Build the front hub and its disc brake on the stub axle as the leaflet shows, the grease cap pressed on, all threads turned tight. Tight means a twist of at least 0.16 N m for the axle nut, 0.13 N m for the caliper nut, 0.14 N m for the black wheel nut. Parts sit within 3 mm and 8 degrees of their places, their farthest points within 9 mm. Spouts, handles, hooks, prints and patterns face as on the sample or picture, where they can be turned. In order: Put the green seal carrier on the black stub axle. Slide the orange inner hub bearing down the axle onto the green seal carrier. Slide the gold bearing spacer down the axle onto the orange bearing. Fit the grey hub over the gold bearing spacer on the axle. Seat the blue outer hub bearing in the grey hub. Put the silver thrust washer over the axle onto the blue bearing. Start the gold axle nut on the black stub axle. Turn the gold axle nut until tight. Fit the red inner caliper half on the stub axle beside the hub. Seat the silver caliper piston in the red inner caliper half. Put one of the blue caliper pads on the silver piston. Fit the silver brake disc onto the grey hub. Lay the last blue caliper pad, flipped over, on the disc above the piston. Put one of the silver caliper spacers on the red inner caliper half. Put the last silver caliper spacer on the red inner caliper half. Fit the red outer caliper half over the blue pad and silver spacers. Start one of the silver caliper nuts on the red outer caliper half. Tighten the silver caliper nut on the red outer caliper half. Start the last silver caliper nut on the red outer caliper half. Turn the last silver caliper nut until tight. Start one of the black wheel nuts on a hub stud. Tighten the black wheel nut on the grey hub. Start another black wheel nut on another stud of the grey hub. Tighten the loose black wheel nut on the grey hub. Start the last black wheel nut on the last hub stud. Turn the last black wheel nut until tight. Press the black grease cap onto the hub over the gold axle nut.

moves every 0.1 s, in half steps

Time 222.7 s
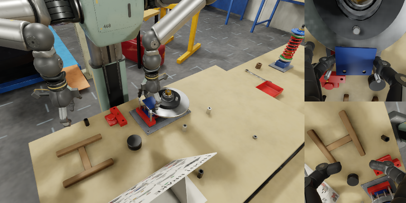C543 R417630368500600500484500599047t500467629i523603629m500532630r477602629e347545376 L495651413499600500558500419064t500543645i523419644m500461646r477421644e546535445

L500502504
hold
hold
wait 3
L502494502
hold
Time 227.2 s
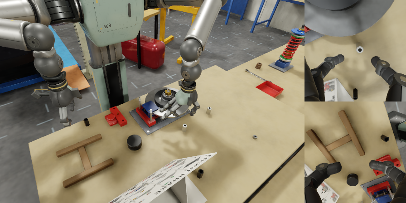C543 R417630368500600500484500599047t500467629i523603629m500532630r477602629e347545376 L534651392500600500599500517051t500540645i523401632m500471646r477399631e556541452

L530542487498476500500t500490500m500503500
L512528496500490498500t500489500m500503500
L502512502t500497500m500506499r500499499
L498502502m500501500r500498498
L500498502498500500500t500498500
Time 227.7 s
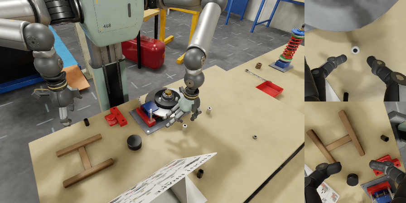C543 R417630368500600500484500599047t500467629i523603629m500532630r477602629e347545376 L536657390500600500597500525038t500532645i523401632m500476646r477399631e556547451

Lm500502500r500498498
L502500504t500499500m500499500
L500508504t500496500
L498516504t500497500i500496496r500497497
L498526502
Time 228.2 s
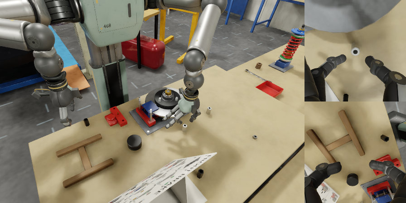C543 R417630368500600500484500599047t500467629i523603629m500532630r477602629e347545376 L536659391500600500597500525035t500528645i523401632m500475646r477400631e556548451

L498534502i500497498
L500532502r500496497
L500526504i500497497
L500518502r500498498e496512492
L500514502t500498500m500501500e494508492
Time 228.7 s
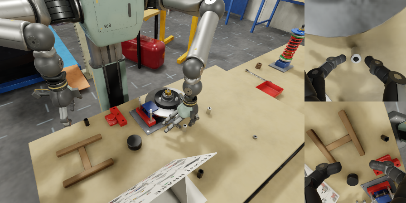C543 R417630368500600500484500599047t500467629i523603629m500532630r477602629e347545376 L536667390500600500597500525035t500527645i523398629m500475646r477397629e555553449

L500508502t500495500m500505500e494504494
L500502504t500491500m500508500
Lt500489500m500510500
Lt500496499i500501501m500504499r500501501
Lt500499500i500500501m500500501r500501500
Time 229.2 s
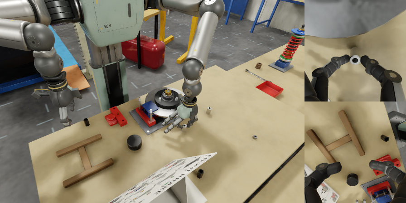C543 R417630368500600500484500599047t500467629i523603629m500532630r477602629e347545376 L536668390500600500597500525019t500519645i523398629m500482646r477398629e554554449

Lt500496499i500501501m500506498r500501501
Lt500491497i500505504m500513495r500505504
Lt500487495i500507506m500520492r500506505
Li500507505m500518493r500506505
Lt500488495i500505503r500506505
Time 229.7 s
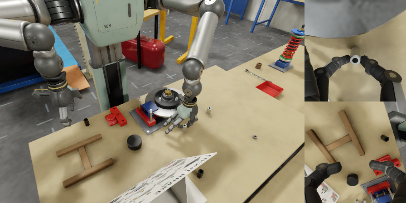C543 R417630368500600500484500599047t500467629i523603629m500532630r477602629e347545376 L536668390500600500597500525015t500517644i523408638m500484646r477404634e554554449

L500496502i500503502r500507505
L500490502i500501500r500507505
L500484502r500507504
L500478504i500498499r500507504
L498462506500504500500r500507504
